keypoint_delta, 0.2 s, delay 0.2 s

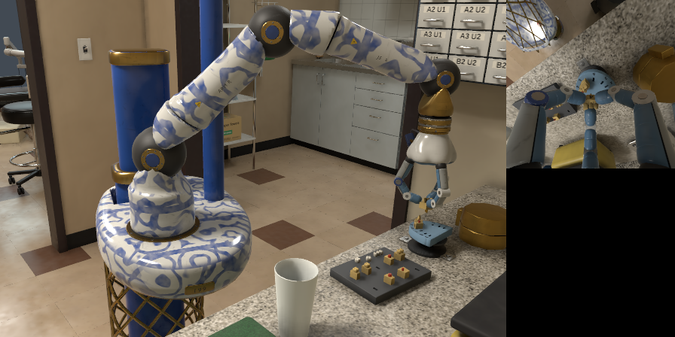R 356 368 864, 1 100 -7, 93 -3 -36, 18, tips 0 -17 132, 15 7 132, -15 9 133. Base. Camera 463, 0 32 95, 100 -1 0

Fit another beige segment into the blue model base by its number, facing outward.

R506513515514499495486500504t500501499i497501499m505498498
